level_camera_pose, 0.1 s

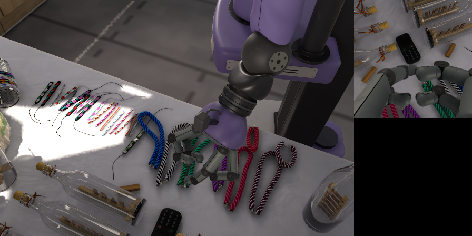R 26 555 295, -46 75 -47, -70 1 71, 0, tips 0 0 147, 18 11 108, -18 11 108, -18 -11 108. Camera 647, 0 79 61, 100 0 0
R507639324454575453430501571000t500500500i500500500m500500500r500500500

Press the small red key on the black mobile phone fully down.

R508642321452575455432500573000t500499500i500501500
